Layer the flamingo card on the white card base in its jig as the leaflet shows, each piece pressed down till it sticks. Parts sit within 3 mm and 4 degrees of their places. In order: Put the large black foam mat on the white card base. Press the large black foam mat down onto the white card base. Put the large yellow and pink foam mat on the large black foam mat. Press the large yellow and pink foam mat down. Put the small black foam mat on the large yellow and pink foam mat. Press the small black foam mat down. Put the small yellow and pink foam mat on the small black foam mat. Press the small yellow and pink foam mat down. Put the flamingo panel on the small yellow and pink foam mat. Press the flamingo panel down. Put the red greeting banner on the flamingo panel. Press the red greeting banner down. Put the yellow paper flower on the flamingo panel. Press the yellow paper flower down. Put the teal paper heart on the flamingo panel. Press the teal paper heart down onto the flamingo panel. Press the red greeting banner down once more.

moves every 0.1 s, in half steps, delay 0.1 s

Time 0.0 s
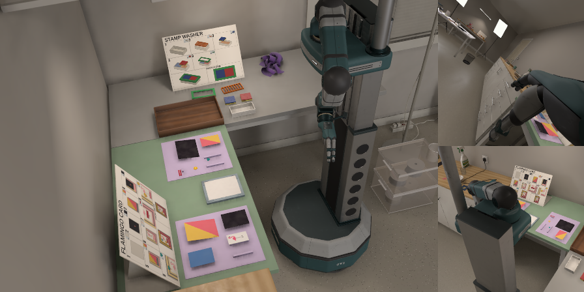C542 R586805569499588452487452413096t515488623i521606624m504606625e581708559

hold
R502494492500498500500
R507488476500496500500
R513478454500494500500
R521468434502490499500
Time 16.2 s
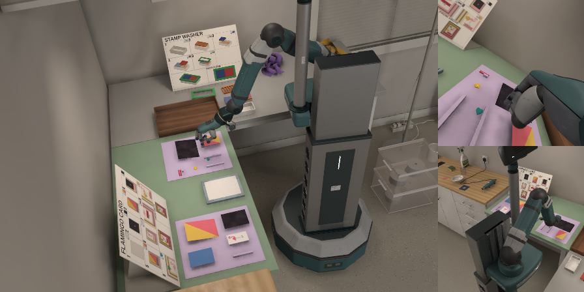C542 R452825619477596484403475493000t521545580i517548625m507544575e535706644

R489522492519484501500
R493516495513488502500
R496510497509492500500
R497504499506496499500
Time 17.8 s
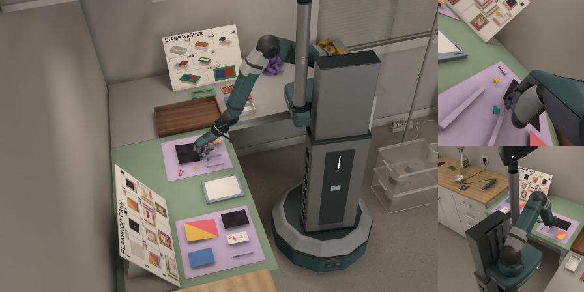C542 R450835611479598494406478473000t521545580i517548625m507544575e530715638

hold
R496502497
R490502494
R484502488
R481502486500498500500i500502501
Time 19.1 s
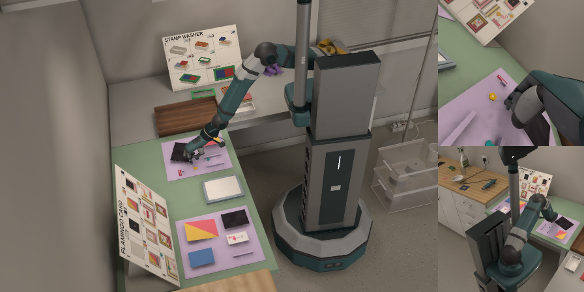C542 R438835604479598494407478471000t521545580i517549625m507544575e528722636

hold
hold
R502488499
R500478500
R492468511500502500500
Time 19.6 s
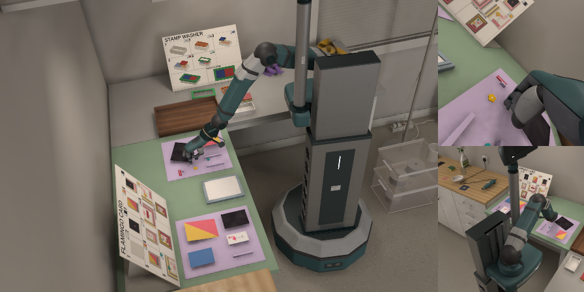C542 R438834604479597494407478471000t521545580i517548624m507544575e528721636

R482470526500506500500
R462478551500510500500
R445490574500514500500
R439496584500516500500
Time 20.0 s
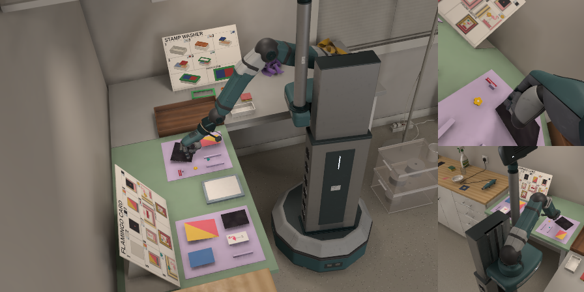C542 R434829609478597494406477475000t521545580i517548624m507544575e528719639

R437498585500516500500
R437498585500514500500
R439500584500514500500
R450510571501512502500
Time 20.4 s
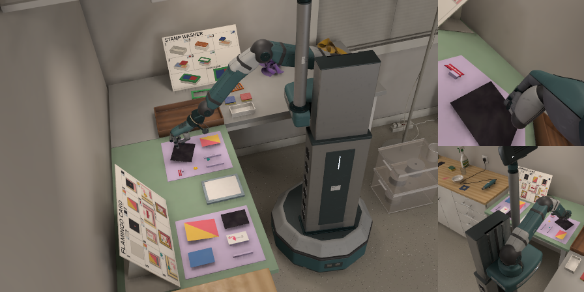C542 R420828626478598496404478485000t521545580i517548624m507544575e524725647

R466522551501508502500
R482528526
R494528510
R499522503
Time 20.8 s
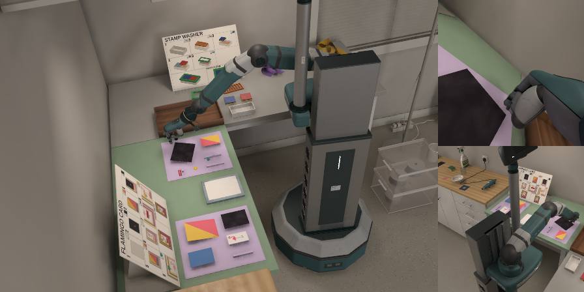C542 R412832637478598498403478491000t521545580i517548624m507544575e521733651

R501514502
hold
R500502500
hold
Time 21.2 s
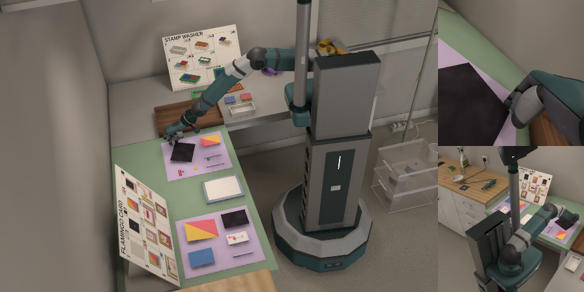C542 R412835638478597498403478491000t521545580i517548624m507544575e520735651

hold
R508500502
R515500506
R520500507500502500500
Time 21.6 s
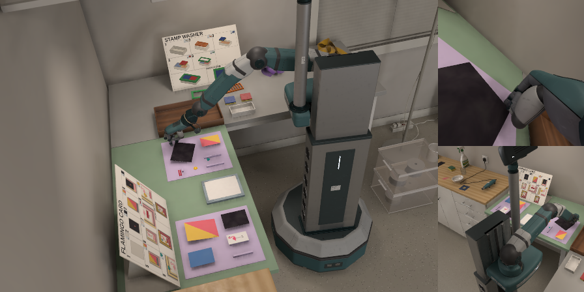C542 R413835638477597498403477491000t521545580i517548625m507544575e520735651

R523500508
R525500509
R529500507
R530500504i500499500
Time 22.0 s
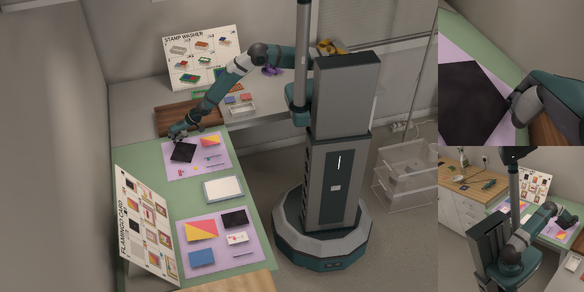C542 R418835640477597498403477492000t521545580i517548625m507544575e521731652

R530500504
R529500502
R528500501
R524500498
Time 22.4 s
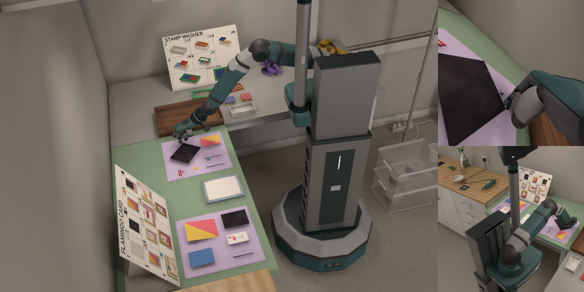C542 R424835640477597498403477492000t521545580i517547624m507544575e523726652

R521500497
R517500498
R511500499i500501500
R506500499
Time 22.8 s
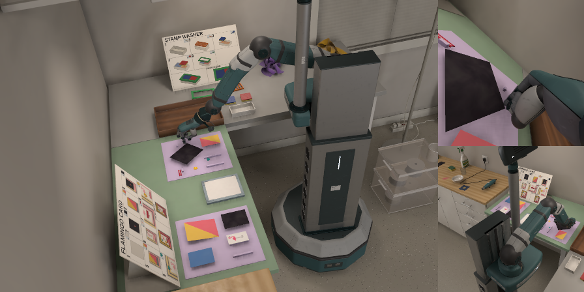C542 R428835640477597498403477492000t521545580i517547624m507544575e524723652

hold
hold
hold
R496494502i500502501
R493488504
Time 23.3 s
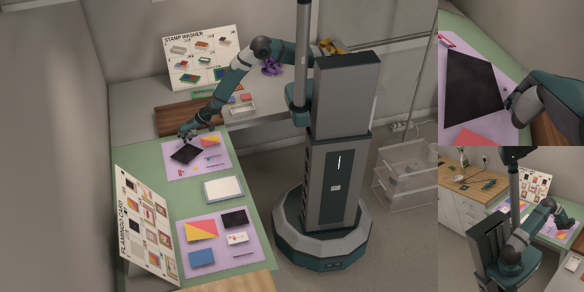C542 R429835640477597498403477492000t521544580i518546624m507544575e524723652

R495476503
R498468501497502499500
R505466493485512501500
R512474484471522505500
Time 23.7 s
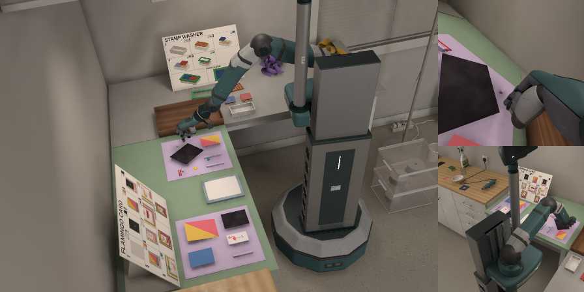C542 R428831640478597498403478492000t521544580i518548625m507544575e525720652

R516484475458530507500
R517494473451532506500
R517498473449532507500
R517498473448532506500
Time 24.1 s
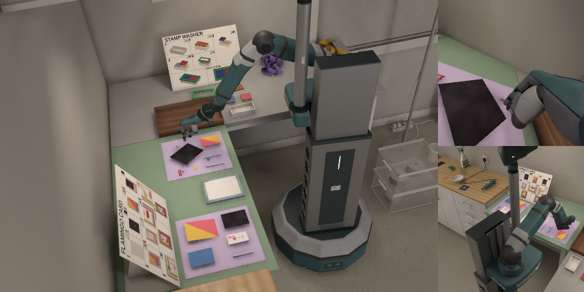C542 R430827635471593476405475518000t521544580i518548625m507544575e527717651

R517498473446530505500
R519500472446528505500
R519500472447526504500
R515500473450524505500
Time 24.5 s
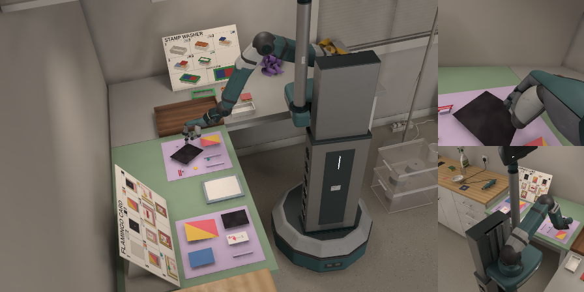C542 R433826628459577451413484547000t521544580i518548625m507544575e527718649

R512500480461518503500
R510502485473512501500
R504500491485506501500
hold
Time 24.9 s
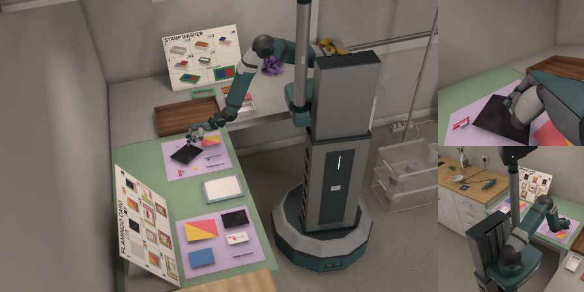C542 R436826623450559437421499561000t521544580i518548625m507544575e526719647

hold
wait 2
Rt500500508i498509502
Rt498491529i497528504
Rt495467543i497543503
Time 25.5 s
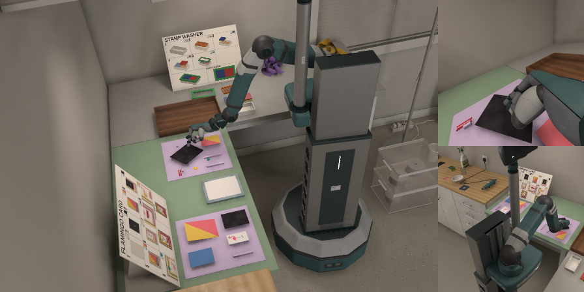C542 R436826623449557436421500562000t521545581i517549625m507544575e526720647

Rt495449535i499550498
Rt497454517i500537495
Rt499470501
Rt499487497
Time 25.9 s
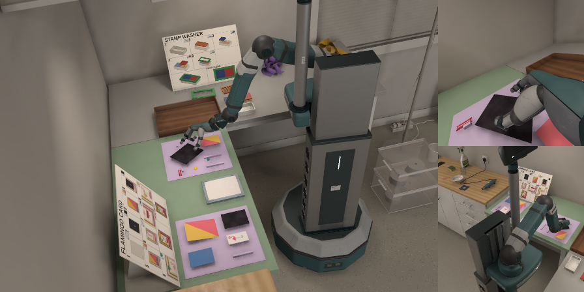C542 R436826623449558436421500562055t516501626i515598626m507544575e526720647

hold
Rt500498499
Rt500499500
hold
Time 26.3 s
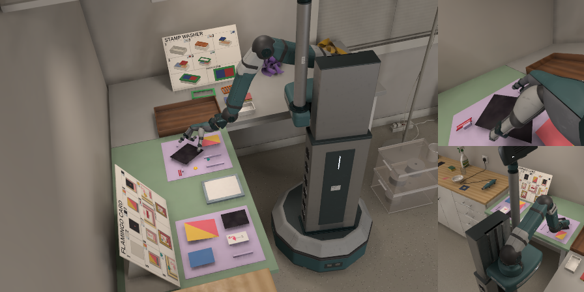C542 R436826623449558436421500562070t515488623i515602625m507544575e526720647

hold
hold
R500502500t500501500i501500500
R492516498t500503501i500497501
R485530497t500507502i500493502m500500498
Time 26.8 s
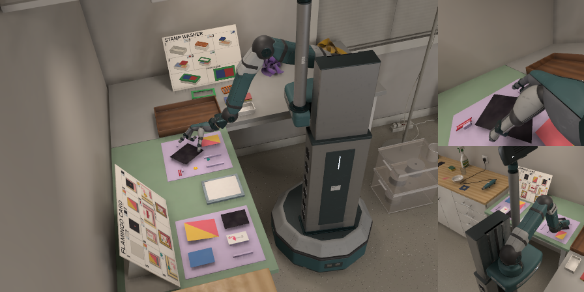C542 R436826623449558436421500562070t515488623i515602625m507544575e526720647

R485536497t500502501i499502499m499500500
R491530500i500504499
R498522501m500500501
R501516502
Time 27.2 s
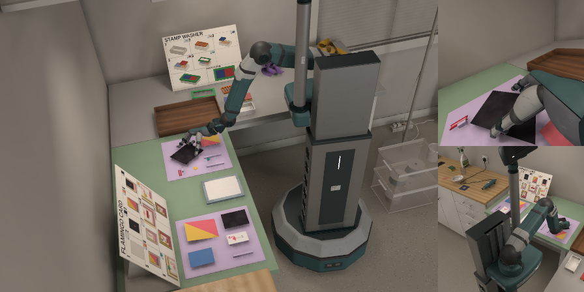C542 R433832622449558436421500562065t515492624i515599626m506544574e523726646

hold
R500502500
hold
hold
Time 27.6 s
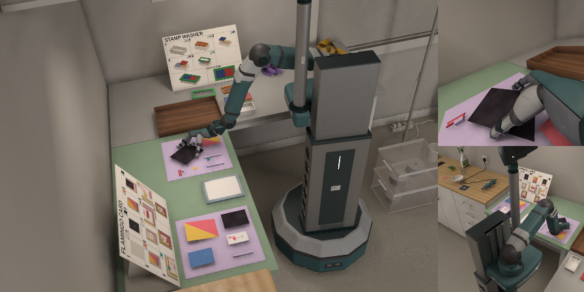C542 R433834622449557436421500562067t515491624i515603625m506544575e523728646

Rt500507501i500494501
Rt500513501i500488501
Rt500512500i500489500
Rt500510500i500504499
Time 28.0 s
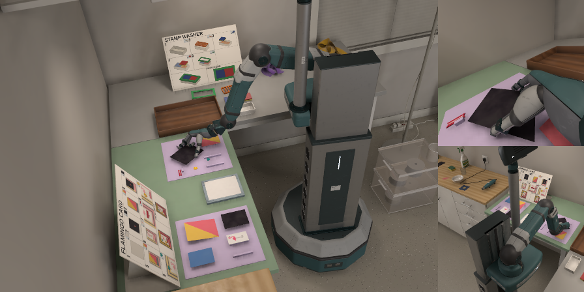C542 R433834622449557436421500562060t516496625i515598626m506544575e523728646

Rt499500500i500503500
Rt499504501i500497501m500500498
Rt499510501i500485501m500500497
Rt499511500i500486500
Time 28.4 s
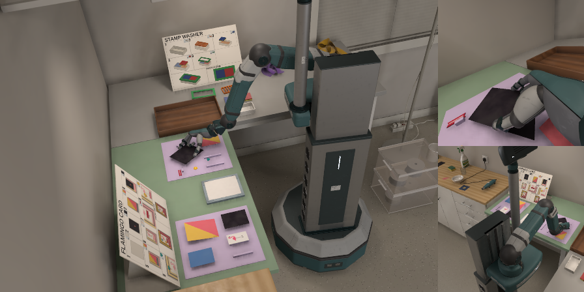C542 R433834622449557436421500562053t516502625i516596626m506544574e523728646

Ri500489500m500500497
Rm500500497
Rm500500497
R500496500m500500497
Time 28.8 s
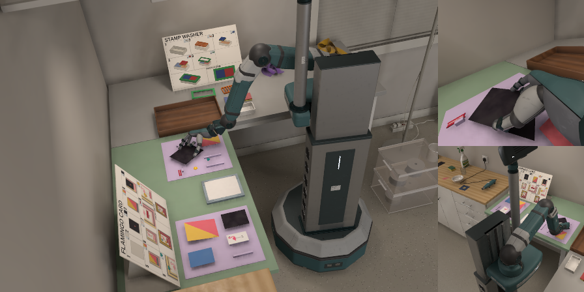C542 R433834622449557436421500562052t516502625i516593626m506544570e523728646

R500492500
R500484500m500500497
R503478501
R509470504m500500497
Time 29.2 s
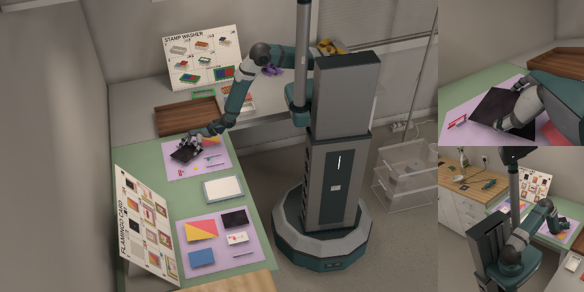C542 R433833622449558436421500562052t515502625i516593626m506544567e523727646

R522464506
R547462511502500499500
R569462514m500501498
R581462519502500499500
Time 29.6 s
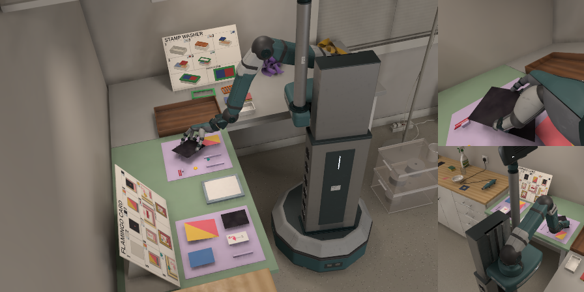C542 R438826624449558436422500562052t515502625i516593626m507544564e527719647

R583466518502500499500
R577472515501500497500
R566476512501500497500
R550482509502500499500
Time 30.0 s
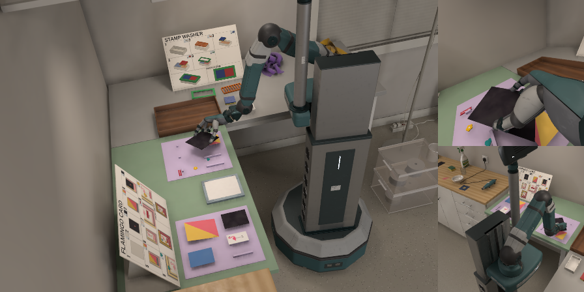C542 R455819628450559437422500562052t515502625i516593626m506545563e533707649

R535486506
R517494502
hold
hold
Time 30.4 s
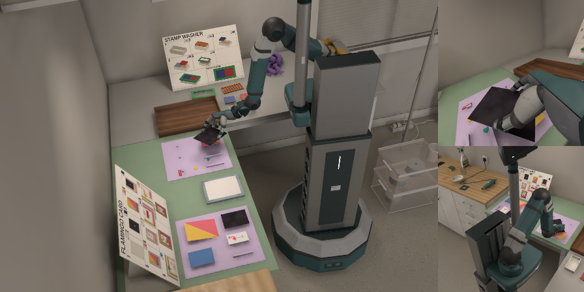C542 R463816630450560438422500562052t515502625i516593626m506545563e537702650

hold
R498494517500504500500
R493490538500508500500
R490486560500512500500
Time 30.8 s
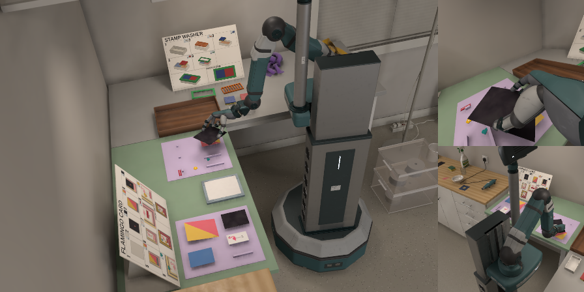C542 R462815632449560438423500564052t515502625i516593626m506545563e537702650

R486482574500516500500
R484480584500516500500
R484482584500516500500
R487484569500514500500
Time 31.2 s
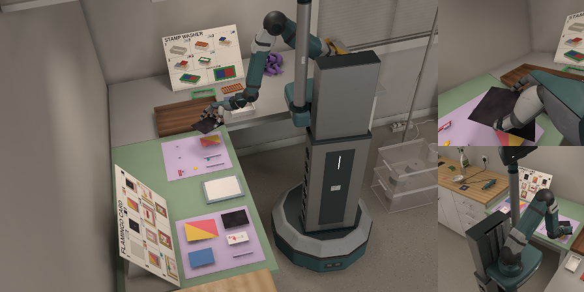C542 R459811648442560444430500572052t515502625i516593626m506545563e539700657

R489488551500510500500
R494494531
hold
hold
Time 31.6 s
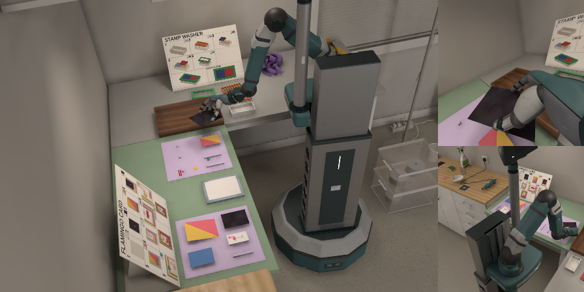C542 R457810656439560448435500576052t515502625i516593626m506545563e540698662

R501500502500500500500
hold
hold
R502500499 B496500495
B484500482
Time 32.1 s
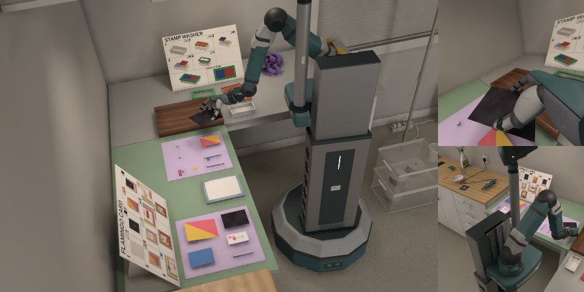C542 R457810657439560448435500576052t515502625i516593626m506545563e540698662

R502498499 B468501465
R501498497 B455502451
B448503444
B448503444
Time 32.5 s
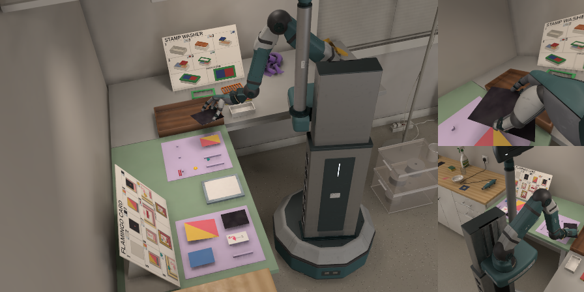C542 R460809658434560455444500583052t515502625i516593626m506545563e543698656

B455502452
B468501466
B483500483
R501500502 B493500497
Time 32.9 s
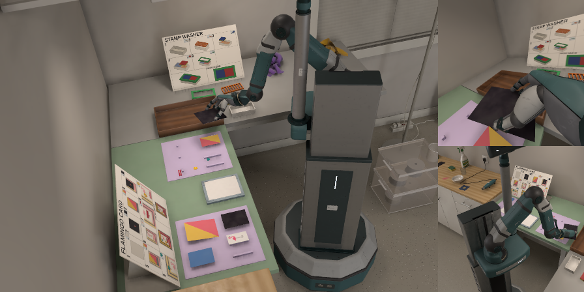C542 R464809659429560464455499589052t515502625i516593626m506545563e545698645

B492500504
B483500507
B474500510
B466500514
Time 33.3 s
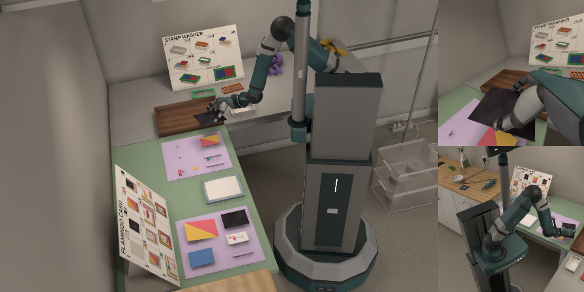C542 R462810653429560463454500589052t515502625i516593626m506545563e545698641

B460500517
B453499520
B447499522
R499500498 B441499523
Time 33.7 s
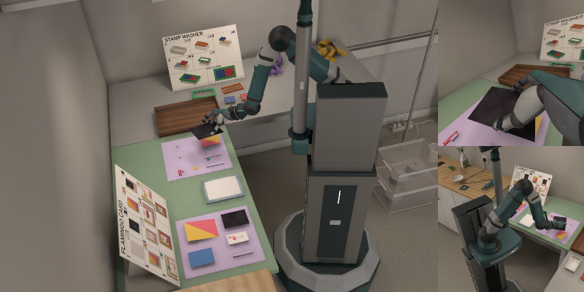C542 R458810627431560459449500586052t515502625i516593626m506545563e541698621

B437499524
B433498527
B430498528
B427498527
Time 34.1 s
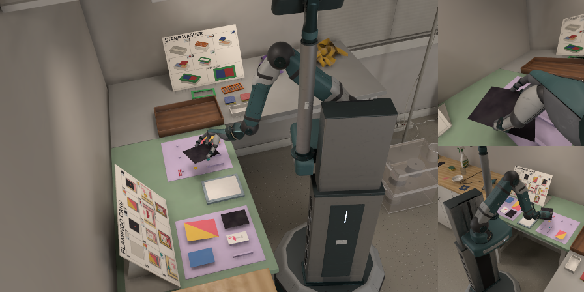C542 R454810589434560454443500582052t515502625i516593626m506545563e537698591

B427498527
B427498528
B428498528
B430498527
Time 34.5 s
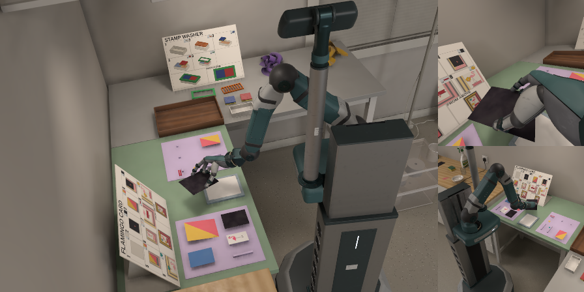C542 R453810546438560449436500577052t515502625i516593626m506545563e536698555

B432498526
B436499524
B441499523
B446499522
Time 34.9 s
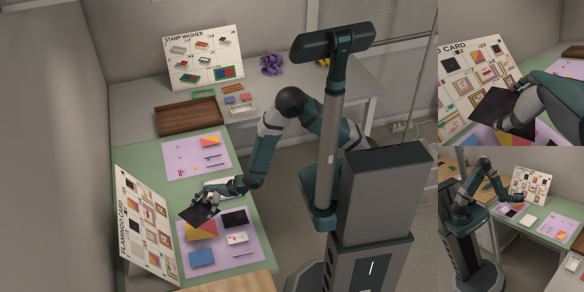C542 R456810507442560445431500572052t515502625i516593626m506545563e538698521

B451499520
B458499516
B465499513
B473500509
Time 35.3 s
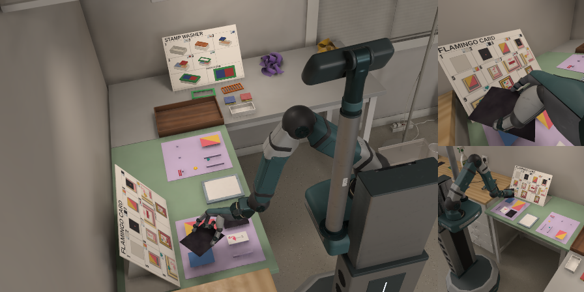C542 R459810479446560442427500568052t515502625i516593626m506545563e540698496

B481500506
B489500505
hold
hold
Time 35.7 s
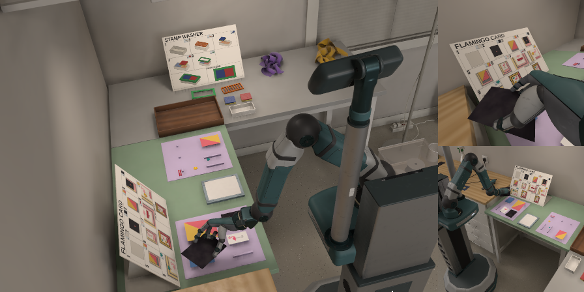C542 R461810470446560441426500567052t515502625i516593626m506545563e542698486

hold
hold
hold
hold
